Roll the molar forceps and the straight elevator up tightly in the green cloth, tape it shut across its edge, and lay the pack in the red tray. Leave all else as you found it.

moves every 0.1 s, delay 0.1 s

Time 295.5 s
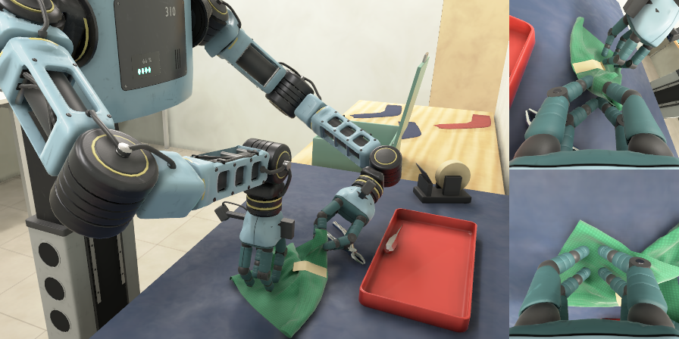C520 R504617427500600500540500592011t518486630i519513630m481514630r481486630e458547367 L534609446437551441423453543000t517505631i519493633m481501629r481509634e521555532

Ri500504501m500503501r500497501 L505482505e506491506
Rt500498501 L505483505
Ri500504501 L505484505
Ri500504501r500497501 L506485505
Rm500503501r500497501 L506486504
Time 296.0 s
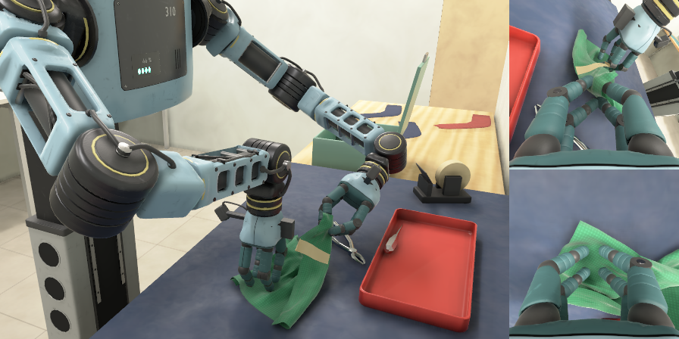C520 R504617427500600500540500592012t518486631i519514631m481514631r481486631e458547367 L536602448437551441423453543000t517505631i519493633m481501629r481509634e522552535

L507488504
Rt501498501 L506489503
Ri500504502m500504502r500496502 L504492503
hold
Rt500497501
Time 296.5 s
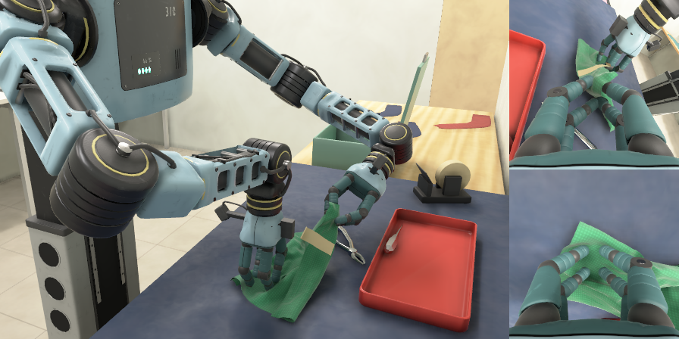C520 R504617427500600500540500592013t519485631i519515631m481514631r481486631e458547367 L539598450437550441423453543000t517505631i519493633m481501629r481509634e523550536

Rr500496501
Ri500505501
hold
Rm500504501r500496501
hold
hold
Rm500505502
L499499499
Rt499498501
hold
L499500499
R499503500i500502501m500505501
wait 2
